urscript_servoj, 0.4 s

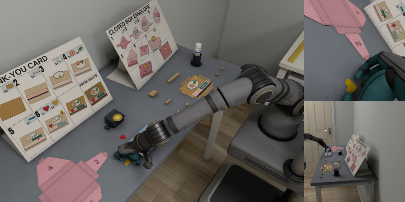R joints -66 51 -12 67 -24 35 57, 418 493 0, 0 0 -100, 93 36 0, 17, tips 14 18 90, 14 60 92, 5 37 62. Torso joints 462. Base. Camera 46 822 765, 45 -57 -69, -78 -62 0
servoj([-1.1544, 0.8947, -0.2059, 1.1681, -0.4182, 0.6171, 0.9885])
rq_move(200)
set_thumb([0.014, 0.018, 0.090])
set_index([0.014, 0.060, 0.092])
set_middle([0.005, 0.037, 0.062])
set_torso([0.462])
set_base([0.000, 0.000, 0.0000])

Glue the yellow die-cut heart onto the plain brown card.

servoj([-1.1573, 0.9039, -0.2099, 1.1736, -0.4209, 0.6038, 0.9961])
rq_move(209)
set_thumb([0.014, 0.021, 0.090])
set_index([0.014, 0.058, 0.091])
